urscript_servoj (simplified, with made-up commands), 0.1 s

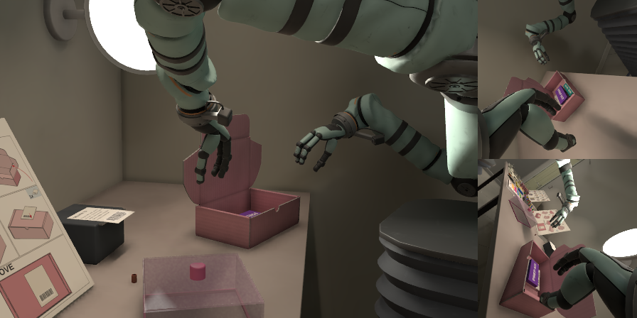R joints 12 33 5 124 99 -85 -20, 432 -190 923, 35 30 -89, 32 86 41, 43, tips 12 11 104, 18 67 105, 4 67 105. L joints 93 75 -93 114 123 -40 -32, 464 155 949, 16 1 -99, -8 100 0, 48, tips 13 -10 104, 18 -70 105, 3 -70 105. Torso joints 235. Base. Camera -13 806 1120, 53 -83 -17, -84 -54 3
right: servoj([0.2150, 0.5697, 0.0869, 2.1695, 1.7296, -1.4871, -0.3541])
right: rq_move(118)
right: set_thumb([0.012, 0.011, 0.104])
right: set_index([0.018, 0.067, 0.105])
right: set_middle([0.004, 0.067, 0.105])
left: servoj([1.6302, 1.3096, -1.6303, 1.9936, 2.1392, -0.7015, -0.5639])
left: rq_move(104)
left: set_thumb([0.013, -0.010, 0.104])
left: set_index([0.018, -0.070, 0.105])
left: set_middle([0.003, -0.070, 0.105])
set_torso([0.235])
set_base([0.000, 0.000, 0.0000])

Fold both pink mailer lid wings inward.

right: servoj([0.3436, 0.6732, 0.0471, 2.0837, 1.8448, -1.5835, -0.3729])
right: set_index([0.018, 0.068, 0.105])
right: set_middle([0.004, 0.068, 0.105])
left: servoj([1.6477, 1.2351, -1.5929, 1.9300, 2.1639, -0.7434, -0.6360])
left: rq_move(121)
left: set_thumb([0.013, -0.013, 0.104])
left: set_index([0.018, -0.068, 0.105])
left: set_middle([0.003, -0.068, 0.105])
set_base([0.000, 0.000, 0.0002])
